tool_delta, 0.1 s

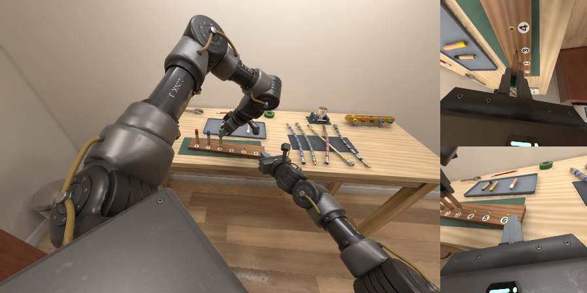R 187 501 537, -20 33 92, 98 0 21, 0. L 10 442 603, -49 81 31, -55 -1 -83, 13. Camera 535, 0 65 76, 100 0 0

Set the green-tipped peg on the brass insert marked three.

R493501502500498500500 L503500505500500500495
